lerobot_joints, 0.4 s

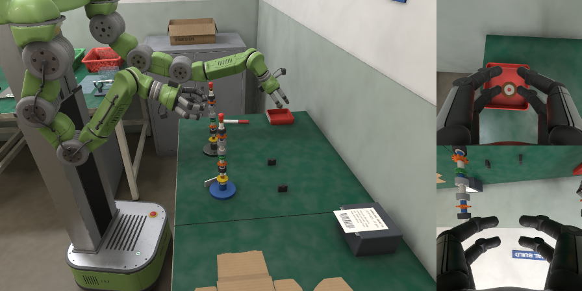R joints -18 -28 36 133 139 86 76, 510 -130 261, 94 2 -34, -2 100 0, 28, tips 18 -22 130, 18 22 130, -18 22 131, -18 -22 131. L joints 6 41 19 43 153 80 -106, 802 289 95, 57 13 -81, 21 -98 0, 22, tips 18 19 146, 18 -19 146, -18 -20 147, -18 20 147. Torso joints 638. Base. Camera 648 -978 678, -10 83 -55, 99 10 -2
{"right_j1.pos": -17.9, "right_j2.pos": -27.6, "right_j3.pos": 35.7, "right_j4.pos": 132.9, "right_j5.pos": 138.6, "right_j6.pos": 86.1, "right_j7.pos": 76.0, "right_grip.pos": 22, "right_thumb_x.pos": 18.1, "right_thumb_y.pos": -22.0, "right_thumb_z.pos": 130.3, "right_index_x.pos": 18.4, "right_index_y.pos": 21.8, "right_index_z.pos": 130.3, "right_middle_x.pos": -18.4, "right_middle_y.pos": 22.0, "right_middle_z.pos": 130.6, "right_ring_x.pos": -18.4, "right_ring_y.pos": -21.7, "right_ring_z.pos": 131.0, "left_j1.pos": 5.9, "left_j2.pos": 41.2, "left_j3.pos": 19.2, "left_j4.pos": 42.9, "left_j5.pos": 153.0, "left_j6.pos": 80.2, "left_j7.pos": -106.1, "left_grip.pos": 17, "left_thumb_x.pos": 18.4, "left_thumb_y.pos": 19.0, "left_thumb_z.pos": 146.4, "left_index_x.pos": 18.4, "left_index_y.pos": -19.0, "left_index_z.pos": 146.3, "left_middle_x.pos": -18.4, "left_middle_y.pos": -19.9, "left_middle_z.pos": 146.7, "left_ring_x.pos": -18.4, "left_ring_y.pos": 20.5, "left_ring_z.pos": 147.2, "t1.pos": 638.4, "forward.pos": 0.0, "left.pos": 0.0, "turn_left.pos": 0.0}

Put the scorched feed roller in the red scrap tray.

{"right_j1.pos": -18.0, "right_j2.pos": -27.7, "right_j3.pos": 35.7, "right_j4.pos": 132.9, "right_j5.pos": 138.6, "right_j6.pos": 86.1, "right_j7.pos": 76.0, "right_grip.pos": 22, "right_thumb_x.pos": 18.1, "right_thumb_y.pos": -22.4, "right_thumb_z.pos": 131.0, "right_index_x.pos": 18.4, "right_index_y.pos": 22.3, "right_index_z.pos": 130.9, "right_middle_x.pos": -18.4, "right_middle_y.pos": 21.5, "right_middle_z.pos": 130.7, "right_ring_x.pos": -18.4, "right_ring_y.pos": -21.8, "right_ring_z.pos": 130.9, "left_j1.pos": 6.4, "left_j2.pos": 47.2, "left_j3.pos": 14.1, "left_j4.pos": 37.6, "left_j5.pos": 155.5, "left_j6.pos": 74.1, "left_j7.pos": -103.9, "left_grip.pos": 17, "left_thumb_x.pos": 18.4, "left_thumb_y.pos": 18.6, "left_thumb_z.pos": 146.2, "left_index_x.pos": 18.4, "left_index_y.pos": -19.4, "left_index_z.pos": 146.4, "left_middle_x.pos": -18.4, "left_middle_y.pos": -16.6, "left_middle_z.pos": 145.7, "left_ring_x.pos": -18.4, "left_ring_y.pos": 15.2, "left_ring_z.pos": 145.3, "t1.pos": 638.4, "forward.pos": 0.1, "left.pos": -0.1, "turn_left.pos": 0.0}
